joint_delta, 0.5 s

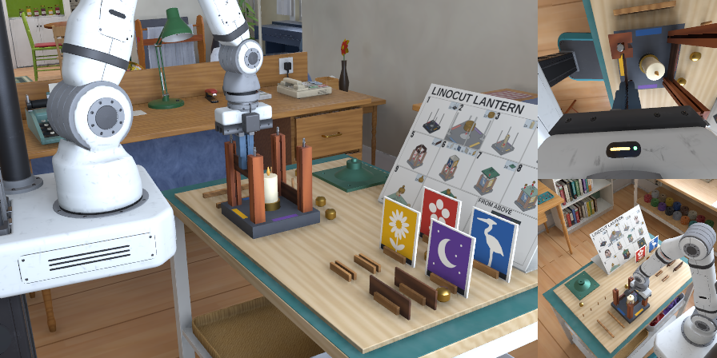R joints -20 16 140 1 24 -77, 372 114 973, 0 1 -100, 100 10 0, 3. Torso joints 572. Base. Camera -30 -1060 1368, 34 88 -33, 93 -37 -3

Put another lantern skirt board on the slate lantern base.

R500632506510360490497
